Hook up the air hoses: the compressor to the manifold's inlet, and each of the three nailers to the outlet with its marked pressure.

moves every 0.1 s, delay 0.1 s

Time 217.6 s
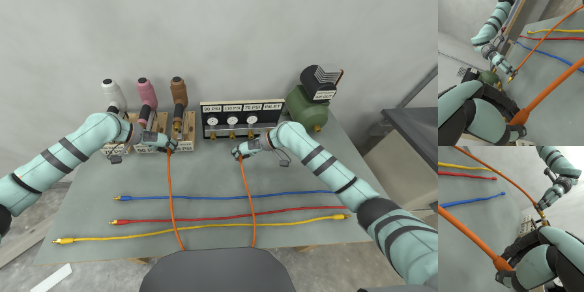C551 R515640348480596520402481492011t513527604i520550606m505551604e586604283 L457625345518596522402519495011t512473605i519449605m506450605e389588275 E497549

R491505519495501498500 L505503519495500501500
R497502513497501498500 L501501513498499502500
R500500506 L500499506
L500499500500500500500
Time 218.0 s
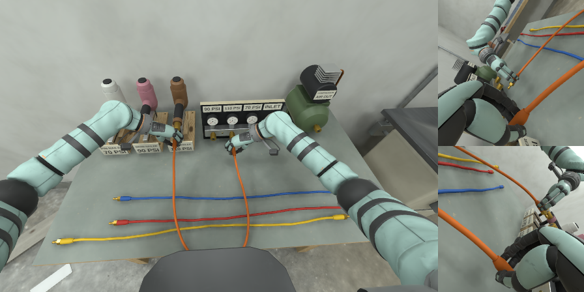C551 R513642355483597514402483494011t513527604i520550606m505551604e579601289 L458626352516597517402518494011t512473605i519449605m506450605e394587281 E497549

L500499498500500500500
hold
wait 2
L501498499
R501498498 L502497498
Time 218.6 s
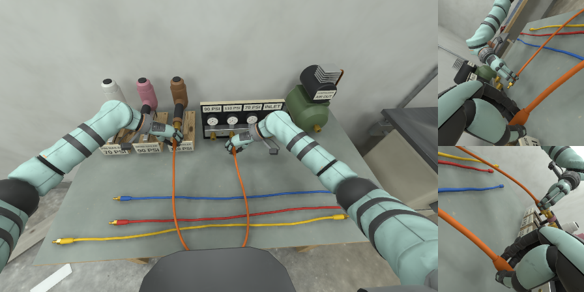C551 R513642355483597515402483494011t513527604i520550606m505551604e579601290 L458626352516597517402518494011t512473605i519449605m506450605e394587281 E497549

hold
hold
hold
R500499504500502501500 L499498504500499500500
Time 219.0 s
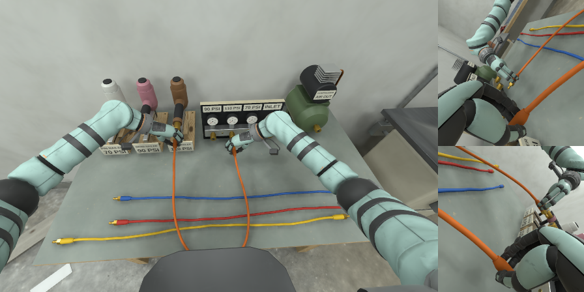C551 R513642355483597515402483494011t513527604i520550606m505551604e580601289 L459626352516597517402517494011t512473605i519449605m506450605e394587281 E497549

R500499509499504501500 L499498509501498500500
R500499512499504500500 L499498512501498500500
R499499514500504500500 L499497513501498500500
R499499511 L499498511
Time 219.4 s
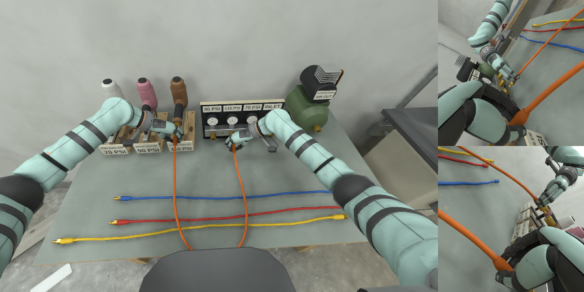C551 R513643360483597515402482500011t513527604i520550606m505551604e576599292 L458626357516597519402518491011t512473605i519449605m506450605e397586284 E497549

R500498508 L500498507
L500497503
Lt502482493i499509497m499510495
hold
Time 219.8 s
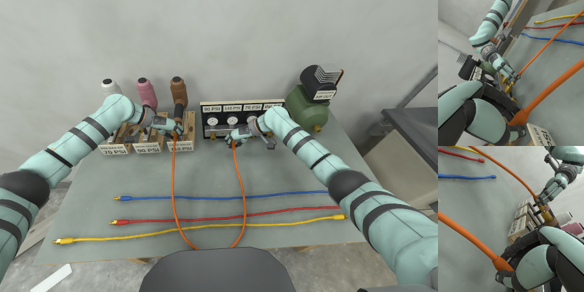C551 R513643363483597515402482500011t512527604i520550606m505551604e575598293 L458626359516597519402518491011t511473604i520450605m506449605e398586285 E497549

hold
R500498502t504524490i497487495m500491497 L500499501t503477491i498510496m499513494
R500498505500500499500t506536479i496480490m499485492 L500499504500500501500t506464480i497517492m498519489
R500498508500500495500t507543471i495475487m499480489 L499498507500500506500t508457472i496522489m498523485
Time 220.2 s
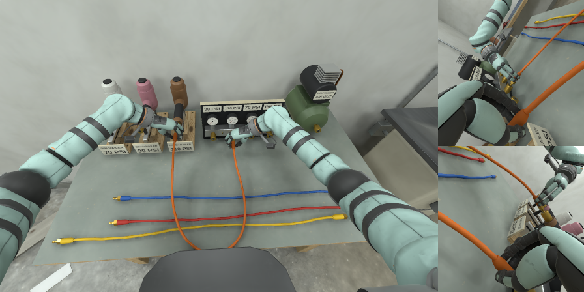C551 R513642364483597515401483500010t514528604i520551606m506551605e574598295 L458626360515597519402517492010t511473604i520450605m506449605e399586287 E497549

R500499510501500490500 L499499510499500511500m498524485
R500499510501500485500t507542471i496474486m499479489 L501499510499500514500m497524485
R499499509501501482500 L501499509499499517500
R499499509502501481500 L500499509499499519500t508458472
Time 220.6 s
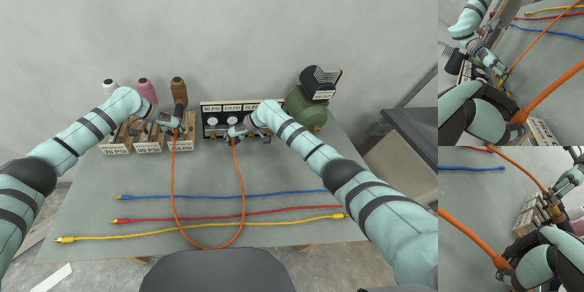C551 R512642367503599516400503500009t514529604i520551606m506551605e569592301 L457626364496598517400497492009t512471604i520450605m505449605e403580294 E497549

R499500508502501481500 L500499508499499519500
R499500508501501481500 L500499509499499519500
R499500508501501481500 L500499509499499520500t508458470i496523488m498523486
R498500507501500481500 L500499508499499520500
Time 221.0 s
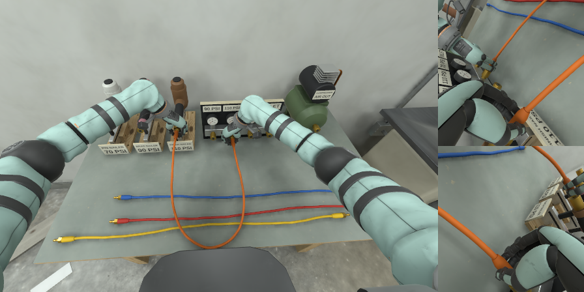C551 R512642368530594518405531500009t514529604i520551606m506552605e563587306 L458626365468593515405469492009t513471604i520450605m506449605e409574300 E497549

R499500506501500483500 L500499507500500517500
R501499507501501496500 L498498507501500503500
R503498507500501510500 L496498506501499489500
R505498507500501517500 L495498505501499483500t506459472
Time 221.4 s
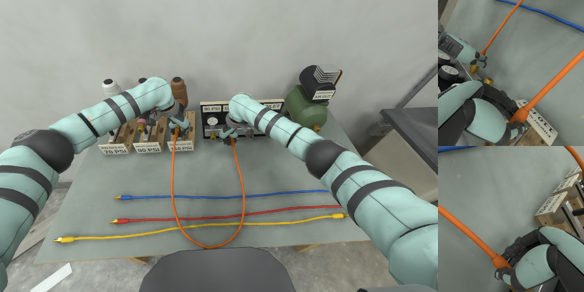C551 R512642369535592518407536500009t515529604i520551606m506551605e561586306 L458626365463592515407464492009t513470603i520449605m506448605e411573301 E497549

R505499507499501518500 L495498506501499482500
R504499507499501518500i495474487m497478487 L495498506502499481500
R504500508499501519500 L495498506502499481500i496526487m497526485
R504500508500501519500 L495499506502499481500
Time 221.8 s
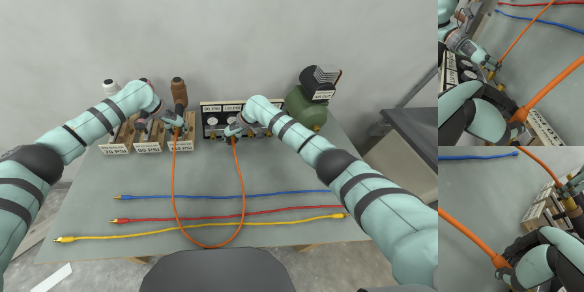C551 R512642369509598516400509500009t515529604i521551606m507552605e567591303 L457626366490598517401491492009t513469603i520448606m506447606e405579296 E497549

R504500507500501519500 L495499506502499481500
R503501508499501516500 L496499506501500484500
R503501508499501513500 L496499507501500487500
R502501507500501508500 L497499507500499492500
